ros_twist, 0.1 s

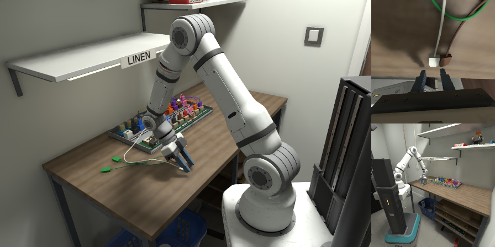R 272 -272 29, -54 21 -81, -36 -93 0, 34. Base. Camera 268 553 651, 1 -88 -47, -100 1 -4

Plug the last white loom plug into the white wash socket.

twist: {linear: {x: 0.053, y: -0.034, z: -0.009}, angular: {x: 0.00, y: 0.00, z: 0.00}}
gripper: {position: 0.034}
cmd_vel: {linear: {x: 0.000, y: 0.000}, angular: {z: 0.00}}
